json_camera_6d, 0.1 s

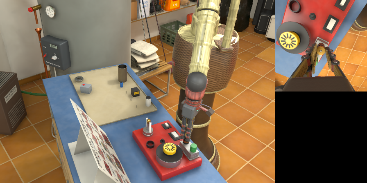R 222 190 1248, -3 82 57, 57 -45 69, 25. Base. Camera 997, 2 -82 -57
{"arm": {"position": [0.222, 0.190, 1.248], "rotation": [-0.821, -0.344, 0.456, 0.571, -0.452, 0.686], "gripper": 0.025}, "base": [0.000, 0.000, 0.000]}

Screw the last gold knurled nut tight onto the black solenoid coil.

{"arm": {"position": [0.222, 0.190, 1.248], "rotation": [-0.523, -0.502, 0.688, 0.851, -0.272, 0.448], "gripper": 0.016}, "base": [0.000, 0.000, 0.000]}
